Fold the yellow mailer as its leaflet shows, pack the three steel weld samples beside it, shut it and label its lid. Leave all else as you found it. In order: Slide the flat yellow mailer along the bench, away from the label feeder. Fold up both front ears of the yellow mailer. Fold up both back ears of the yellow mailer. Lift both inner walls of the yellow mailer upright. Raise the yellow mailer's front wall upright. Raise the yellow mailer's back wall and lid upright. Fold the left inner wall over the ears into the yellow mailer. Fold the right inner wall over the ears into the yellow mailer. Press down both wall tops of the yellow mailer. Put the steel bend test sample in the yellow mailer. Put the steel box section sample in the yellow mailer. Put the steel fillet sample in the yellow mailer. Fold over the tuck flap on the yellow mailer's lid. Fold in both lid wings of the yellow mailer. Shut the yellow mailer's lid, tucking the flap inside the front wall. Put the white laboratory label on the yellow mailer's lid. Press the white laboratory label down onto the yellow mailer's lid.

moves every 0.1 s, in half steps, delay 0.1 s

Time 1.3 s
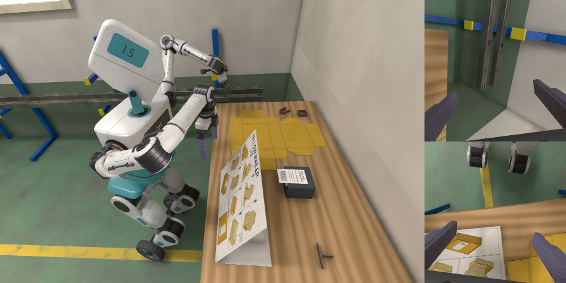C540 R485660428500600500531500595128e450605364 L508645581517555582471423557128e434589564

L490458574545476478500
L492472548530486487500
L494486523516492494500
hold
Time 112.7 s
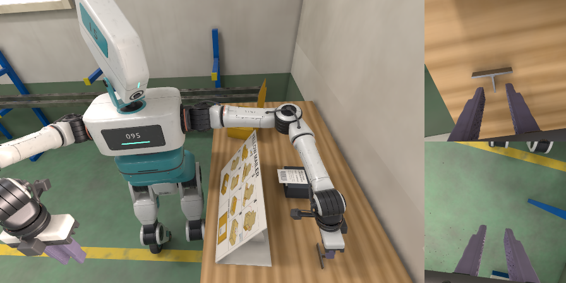C540 R400643309500600500600500504030e338592347 L582689329524597497512500599036e556609405

L507534496
L512548495500500502500
L514550495
L509538498
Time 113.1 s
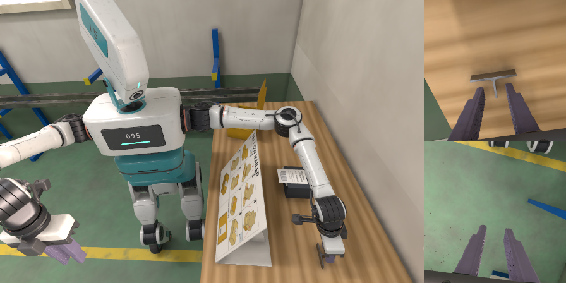C540 R400643309500600500600500504030e338592347 L584697329523597497512500599036e556611402

L504522499
L502510499
hold
hold
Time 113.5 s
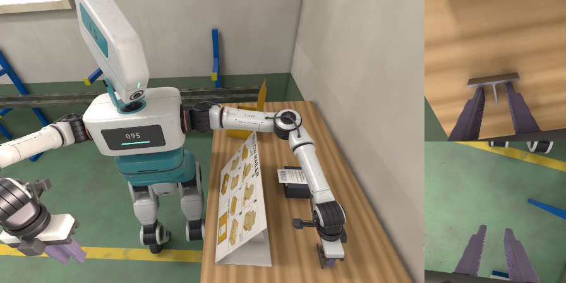C540 R400643309500600500600500504030e338592347 L585701328523597497512500599036e555612400

L500498500500500500464
hold
hold
hold
hold
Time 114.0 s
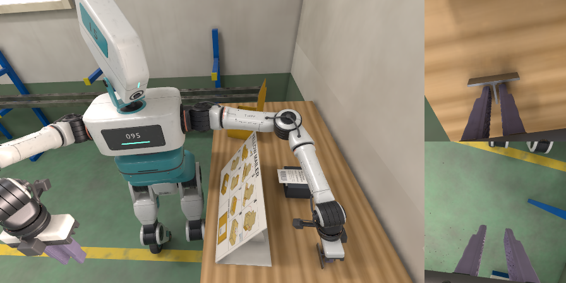C540 R400643309500600500600500504030e338592347 L585701328523597497512500599003e555612400

hold
L500496500
L500476500
L500460500
L500468500
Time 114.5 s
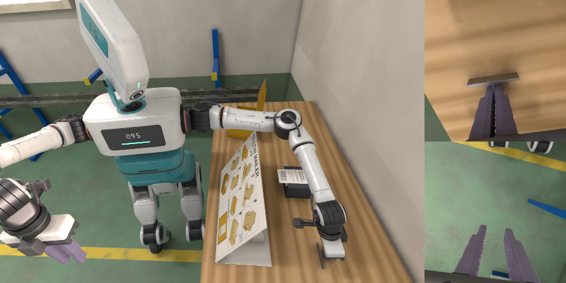C540 R400643308500600500600500504030e338592347 L585699328523597497512500599003e555612401

hold
hold
hold
L495462503500502500500
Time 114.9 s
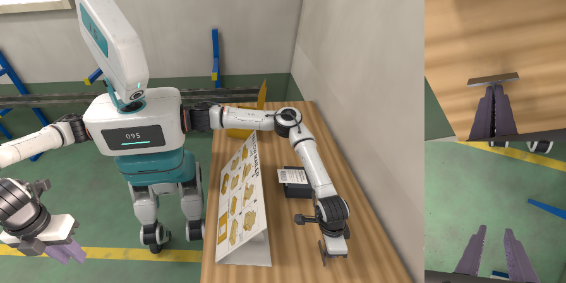C540 R400643308500600500600500504030e338592347 L585695328523597497512500599003e556611402

L489422501
L485392500500504500500
L485380502
L484374504502504500500
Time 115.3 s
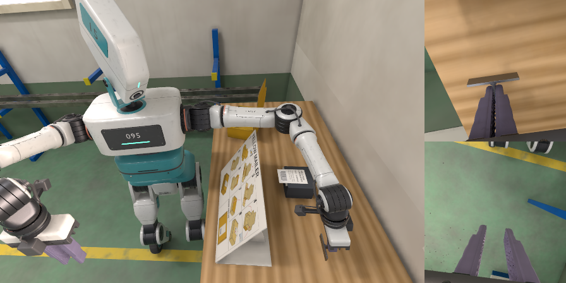C540 R400643309500600500600500504030e338592347 L583681329524597496514501599003e556608405

L484374504502506500500
L479374501500506500500
L471376501500506498500
L453382498502510499500e484454482
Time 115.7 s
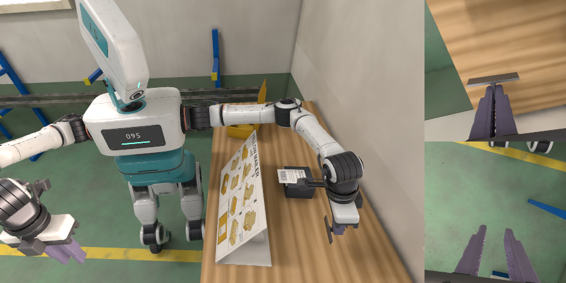C540 R400643309500600500600500504030e338592347 L579654329523597495518501598003e556603406

L435392496502514500500e482452483
L413414495500518500500e484458483
L395436492500522500500
L383458489500524500500
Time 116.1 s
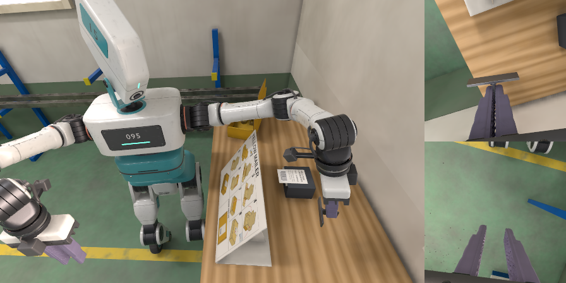C540 R400643309500600500600500504030e338592347 L566631329523597493528501596003e552594403

R498500500500500500515 L375472489501524502500
R484498504 L371484488501524502500e477468476
R467494508 L371492488500524502500e472458479
R447490514 L369498490500524502500e469462474
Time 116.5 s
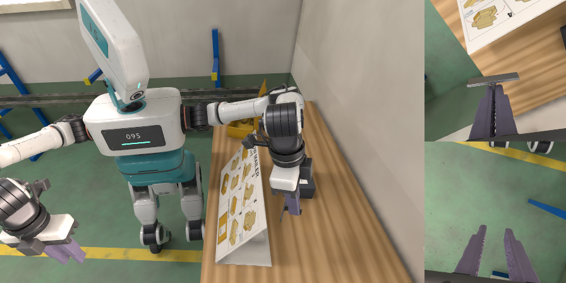C540 R399643309500600500600500505030e337592348 L539623326522597489544500590003e549588398

R434488518 L369504488500524502500e466468465
R427486519 L369512488501522502500e463474458
R427486519e442492535 L370518486501520502500e456476452
R427486519e446486542 L371526486500518502500e453478449
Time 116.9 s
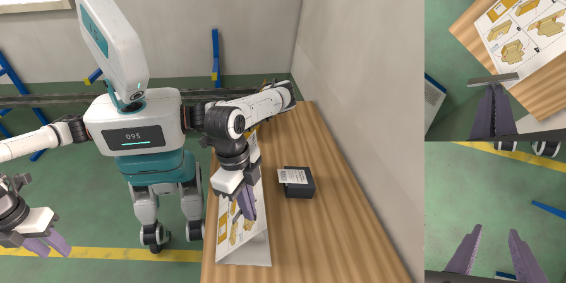C540 R385640312500600499600500504045e325592353 L511624324520597485559500581003e541580391

R430488517e451492539 L373532487500518502500e447482448
R448492512 L376538485500516502500e441486446
R469496509 L376542485501516502500e436490445
L378544484501516502500e432494444
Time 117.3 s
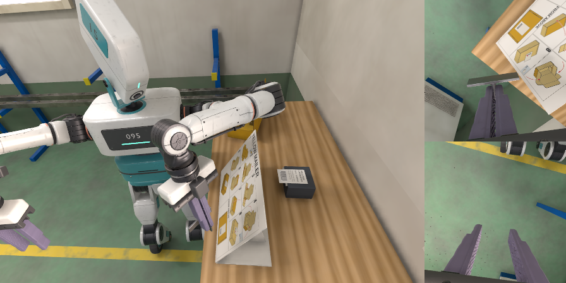C540 R371638316500600499600500505045e315591361 L484630321518597483569500572003e529575380

R498498501 L378542484499514504500e425498444
L378544486499514504500e420502449
L378544486500514502500
L378544484500516502500e410522448
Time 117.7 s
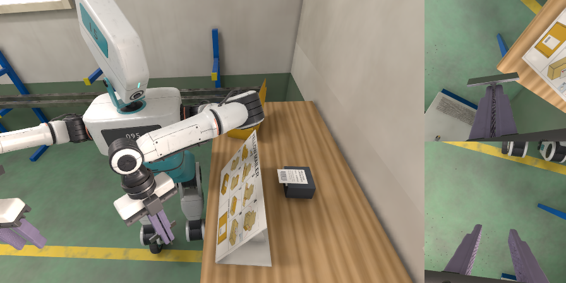C540 R369637316500600500600500504045e313591362 L458639317516597482577500564003e512574367

L382542485498514501500e412528455
L414532491498510501500e433520471
L448518493500506502500e460512486
L479506495
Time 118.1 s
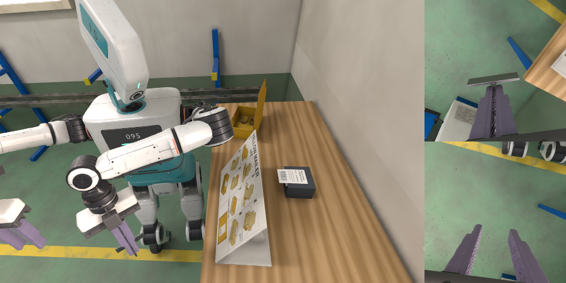C540 R369637316500600500600500504045e314591361 L435648315515597480582499557003e494579358

L494502499500502502500
hold
L500500500
B499500500
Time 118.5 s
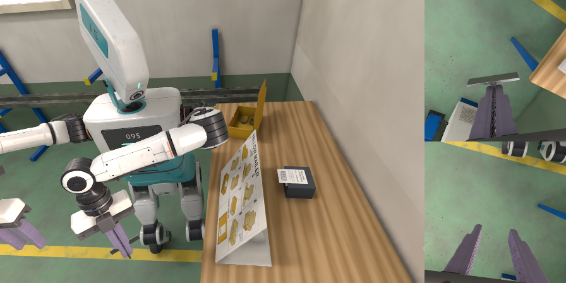C540 R369637316500600500600500504045e314591361 L432649314513597480584500555003e492579358

B495500499
B488500499
B479500498
B471500496
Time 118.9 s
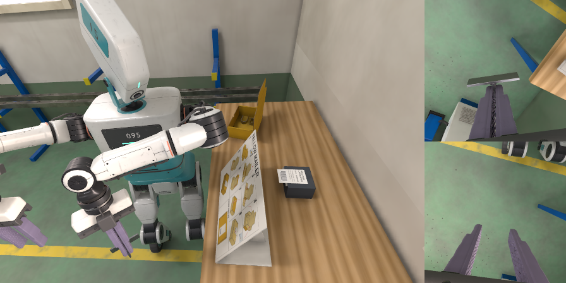C540 R369638318500600500600500504045e313591364 L431649316513597480584500555003e492579360

B463500495
B455500495
B449500494
B443501493
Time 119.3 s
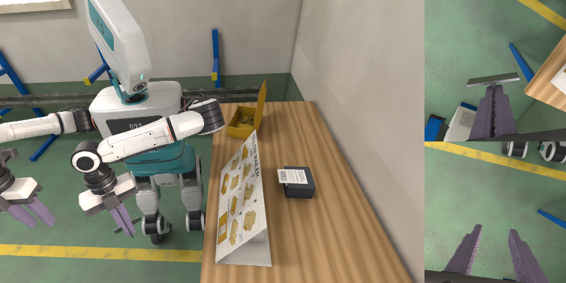C540 R367638334500600500600500503045e311591381 L429649331513597480584500554003e490579374

B439501492
B435500492
B433500492
B431501492
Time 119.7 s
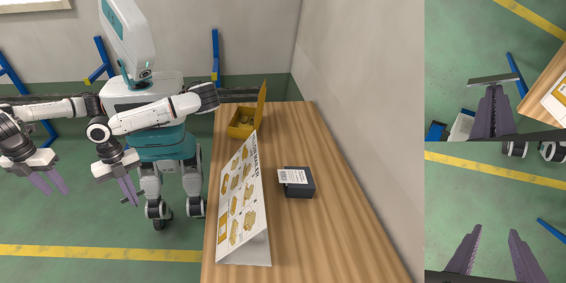C540 R363637362500600500600500501045e309591410 L425649358512597479585500552003e487579399

B430501492
B431500492
B433500492
B435501492
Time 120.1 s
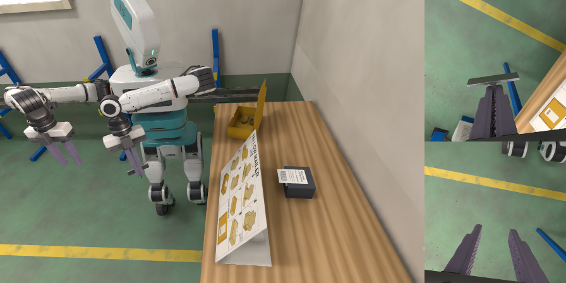C540 R360637394500600500600500498045e307591443 L422649388512597479587500550003e484579428

B439501492
B444500493
B450500494
B456500495
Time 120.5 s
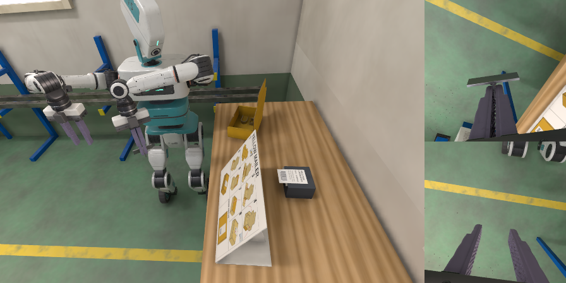C540 R357637423500600500600500496045e305591472 L419649415511597478588501548003e483579453

B463500495
B471500496
B479500497
B488500499
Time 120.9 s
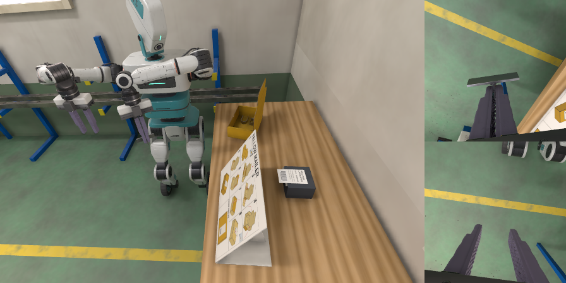C540 R356637440500600500600500494045e305591491 L418649432511597478589501546003e482579469

hold
B500500505
B500500513
B500500522
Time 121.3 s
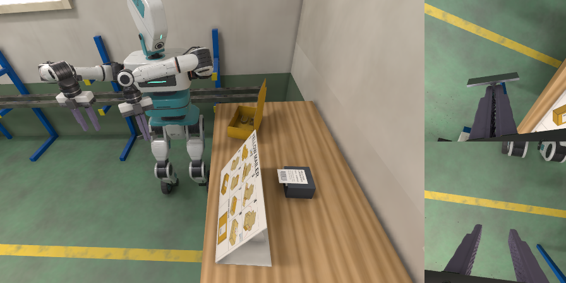C540 R356637443500600500600500495045e305591493 L418649435511597478588500547003e482579472

R502498500 B500500529
R502500499 B500500536
L502500499 B499500543
B499500550
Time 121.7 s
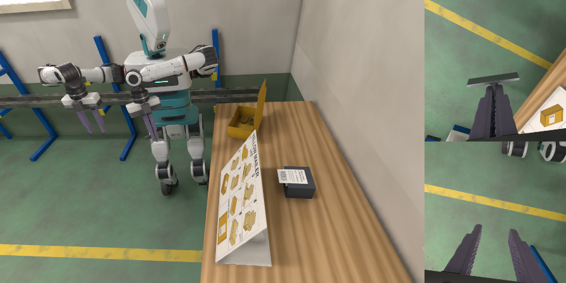C540 R366637438500600500600500503045e311591484 L428649435513597480584500554003e489579478

B500500557
R502500499 B500500563
L500500500500498500500 B500500567
B500500571
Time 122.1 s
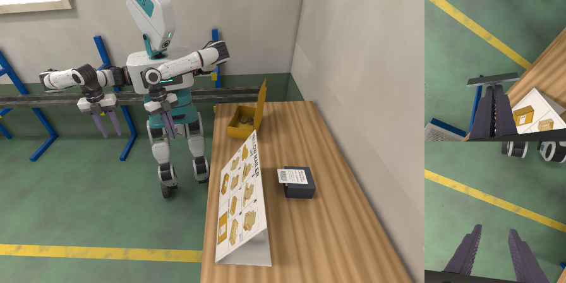C540 R387637431500600500598500520045e325591467 L449649438516597482574500567003e501579491

L501498502 B500500575
B500500579
B500500581
B500500582
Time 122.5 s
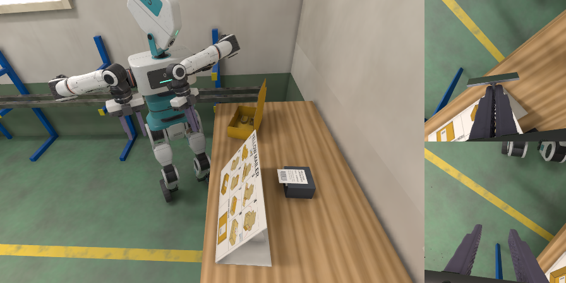C540 R416637427500600500591500542045e347591448 L474649448520597486556501583003e514579511

B500500582
B500500582
B500500582
B500500580
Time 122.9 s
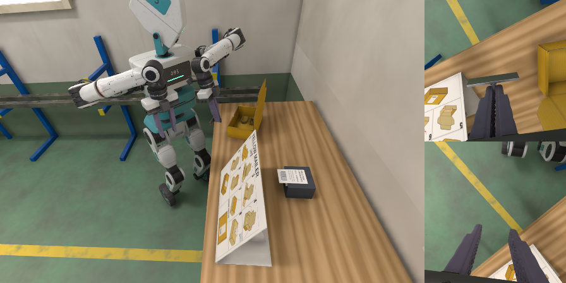C540 R448637430500600500578500563045e376591433 L499649465522597491534501594003e522579536

B500500577
B500500573
B500500570
B500500565
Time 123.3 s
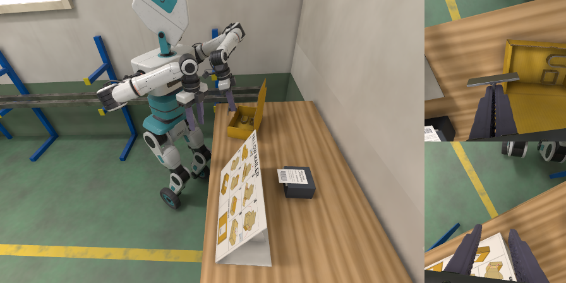C540 R476637440500600500561500579045e406591427 L518649487524597497511501599003e523579561

B500500559
B500500553
R498500500 L499500498 B500500547
B500500540
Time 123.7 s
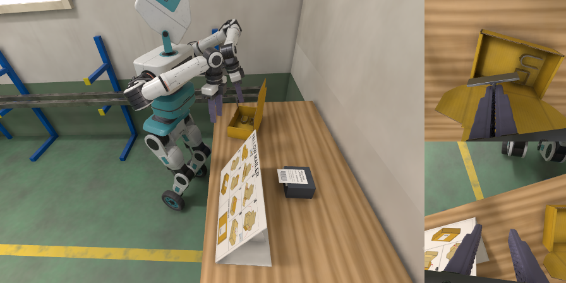C540 R496637453500600500545500589045e429591426 L528649506524597501492501600003e520579580

B500500533
B500500525
R499500498 B500500517
L499498498 B500500509
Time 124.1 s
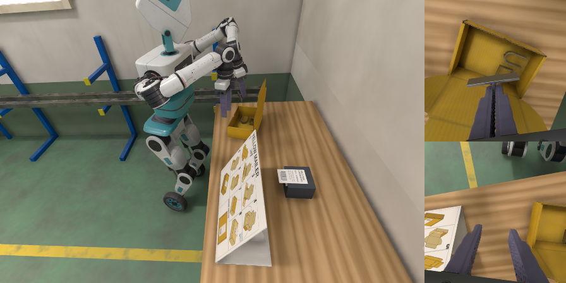C540 R506637461500600500536500593045e443591428 L533649517524597504482501598003e517579590

hold
hold
L500500500500502500500
hold
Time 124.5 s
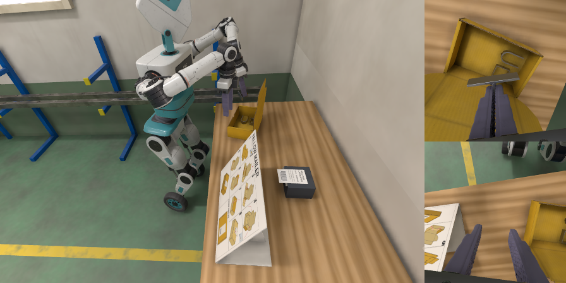C540 R508637462500600500534500594045e444591428 L533649519524597504480500598003e516579591

hold
hold
R500504500 L500504500
R500516500e500516500 L500514500e500516500
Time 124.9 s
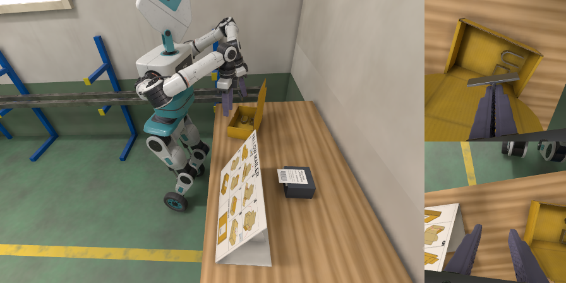C540 R508637462500600500534500594045e444591428 L533649519524597504481501598003e516579591

R500532500e500532500 L500530500e500532500
R500544500e500542500 L500544500e500542500
R500552500e499546498 L500552500e502546500
R500550500e499546498 L500550500e502546500
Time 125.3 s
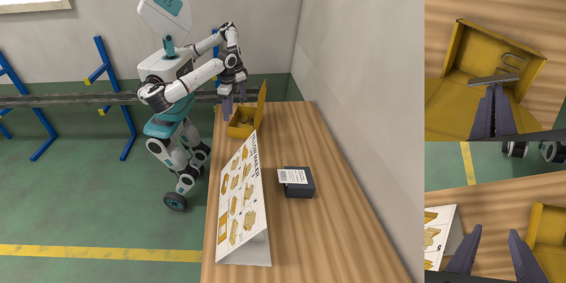C540 R508645462500600500534500594045e444597428 L533656519524597504481501598003e517585591

R500542500e500542500 L500542500e500540500
R500538500e500540500 L500536500e500538500
R500538500e500540500 L500538500e500538500
R500538500e500538500 L500538500e500538500
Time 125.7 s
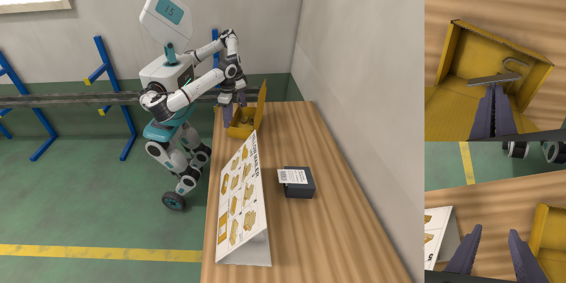C540 R508655462500600500534500594045e444606428 L533666519524597504481501598003e517595591

R500532500e500536502 L500532500e498536500
R500518500e501526502 L500518500e496528501
hold
hold
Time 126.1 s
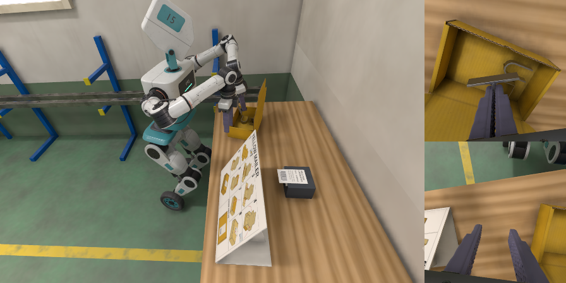C540 R508660462500600500534500594045e444614428 L533672519524597504481501598003e517602591

hold
hold
hold
R506476501502508500500 L500530485500502500500
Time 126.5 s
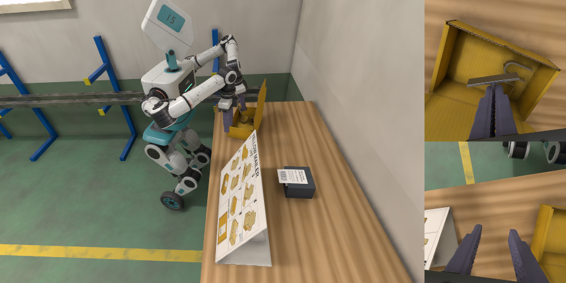C540 R508660462500600500534500594045e444614428 L533672519524597504481501598003e516602591

R516448504504518501500e511460523 L501564471
R531432508505534503500e517438539 L506594477502502500500
R541432510507550504500e526442546 L507604489500502500500
R545458511509558504500e530466538 L505592497
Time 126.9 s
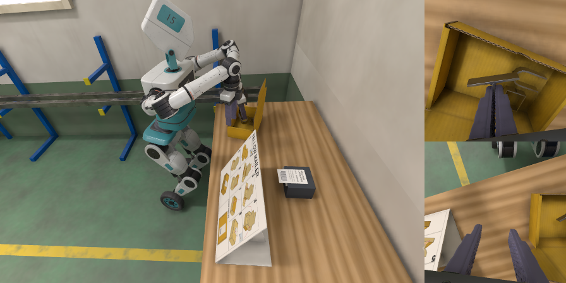C540 R512649464498600503552498586045e447607433 L534687515523597505483499598003e518608586

R545486511509562504500 L504568499
R543500511509564504500 L502540499
R543502511512564503500 L502522500500500500512
R545502511512564503500
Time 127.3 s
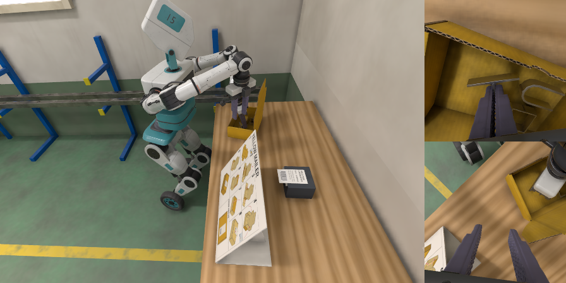C540 R522645466498599512585495552045e453602440 L535700514524597504483500599003e520616585

R545500511509564504500 L500498500
R544500513509562504500 L498476500
R545500511512562503500 L496448501
R543502509512564503500e515498516 L494416500
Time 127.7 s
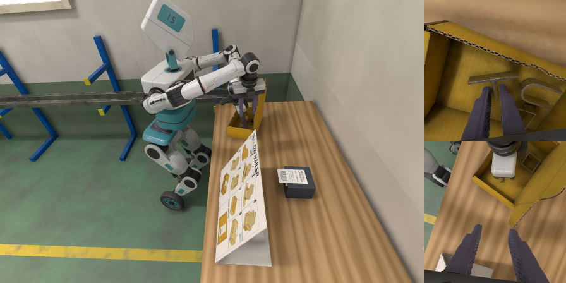C540 R532645469502598520600496507045e459603445 L535697514524597504483500599015e520615585

R539506508509560504500e511496515 L494394500500502500485
R527510507508544502500 L494384509500506500500
R512514503504528501500 L495384519500512500500
L499386529500520498500
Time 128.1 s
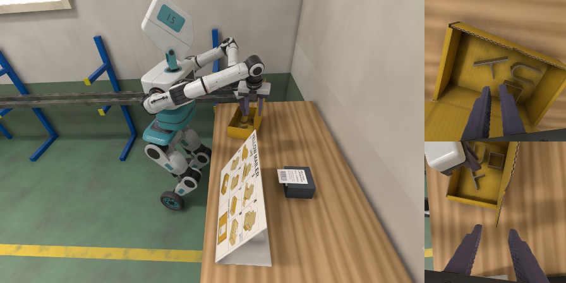C540 R539647470508597524595500468045e462603447 L533674516524597503486501599014e517605588

L503388536501524496500
R500500500500500498500 L509390539500526498500e482458545
L511392538500526498500
L514390536501528496500
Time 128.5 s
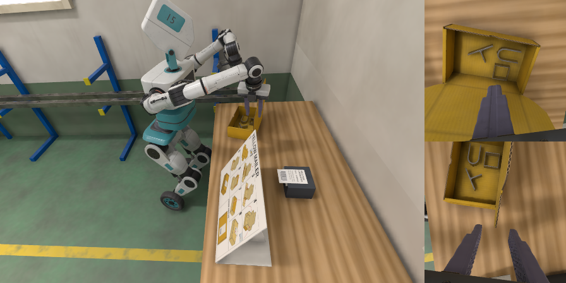C540 R539648470509597524594500465045e461603446 L534649523526597498505501600000e514596598

L520394536501528496500
L539408526500526498500
L564430514500524498500
L590468496502520499500
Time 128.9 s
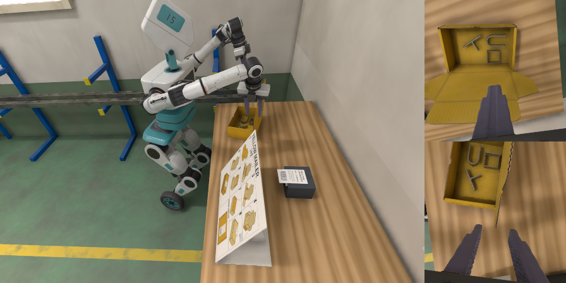C540 R538648470509597524594500465045e460603446 L541627530527596492525501597000e511591604

L603500483502514499500
L583512480501508496500
L551510486
L522504493
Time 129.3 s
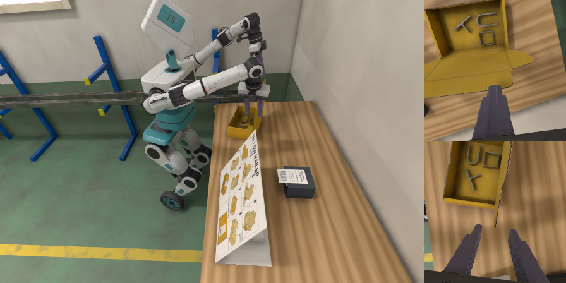C540 R539648470509597524594500465045e460603446 L559626527526596490534500594000e512594596

hold
L502502499
hold
hold
L500500500500502500500
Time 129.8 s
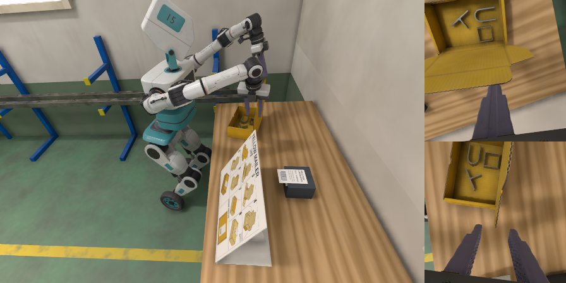C540 R539648470509597524594500465045e460603446 L561627527527596490534500594000e512595594

L500510500
L500530500
L491536504
L472524514e505498538
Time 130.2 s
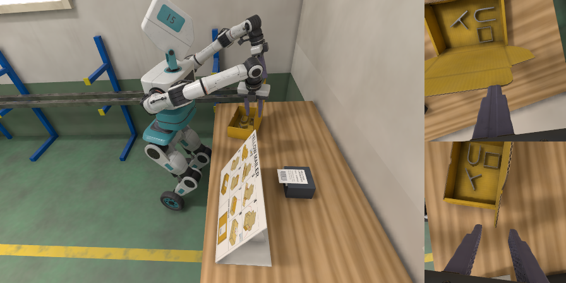C540 R539648470509597524594500465045e460603446 L561629527527596490535500594000e513596596

L456514518
L454516519
L466520514
L482522508
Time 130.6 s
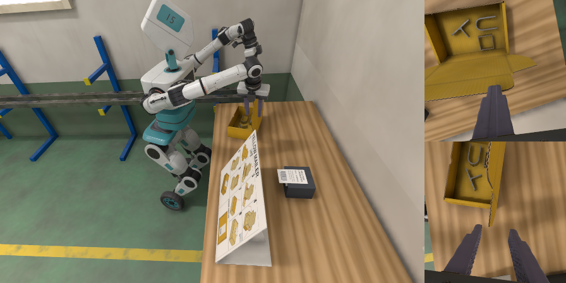C540 R538648470509597524594500465045e460603446 L553632530528595489535500594000e514595604

L493526502501500502500
L500534502500500500500
L493544504500502498500
L482550508500502498500
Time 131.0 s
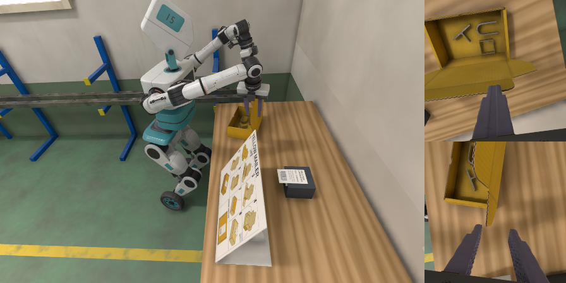C540 R538648470510597524594499465045e461603446 L549633531530595488535501594000e514595608

L477554509500500494500
L479550509497498489500
L483552508494500482500
L493554504491500477500
